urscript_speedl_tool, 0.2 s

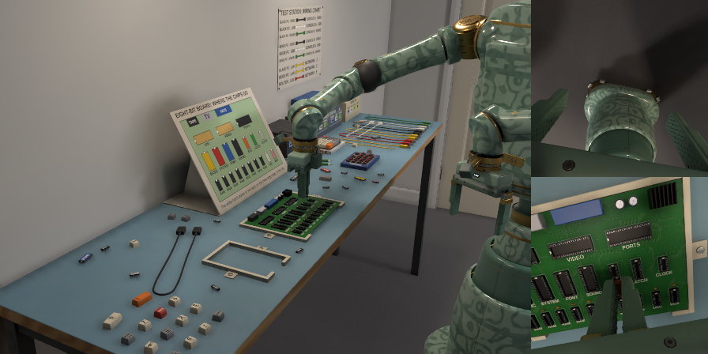R 103 519 1304, 1 100 1, 46 -1 89, 7. L 466 479 1048, -1 100 0, -50 0 87, 110. Base. Camera 574, 0 34 94, 100 0 0

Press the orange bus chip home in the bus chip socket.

speedl(in_tool([0.006, -0.010, 0.024, 0.00, 0.01, 0.05]), a=5) # right
rq_move(255) # right
speedl(in_tool([0.000, 0.000, 0.000, 0.00, 0.00, 0.00]), a=5) # left
rq_move(0) # left
set_base([0.000, 0.000, 0.00])
